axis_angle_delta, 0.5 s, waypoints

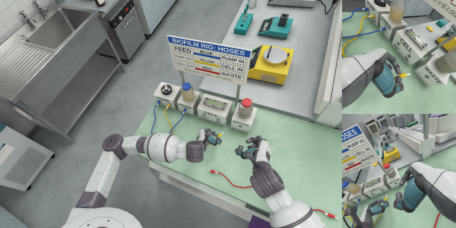R 639 -365 248, 41 62 -66, 75 -64 -14, 12, tips 24 35 133, 26 81 135, 9 54 93. L 737 -242 71, 33 -69 -64, -66 -66 37, 0, tips 25 -42 133, 30 -69 136, 9 -56 79. Base. Camera 235 -300 1153, 48 28 -83, 24 -95 -18

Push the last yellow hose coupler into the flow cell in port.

right position: 0.0 0.0 0.0; gripper: 1.3; thumb: 0.0 -0.1 0.0; index: -0.1 0.1 0.0; middle: 0.0 0.0 -0.1
left position: 3.0 1.0 -0.5; rotation: -0.16 0.32 0.93 20.9; thumb: 0.2 -1.6 -0.8; index: 0.0 1.5 -1.0; middle: 0.0 0.0 0.0
base: 0.0 0.0 0.0
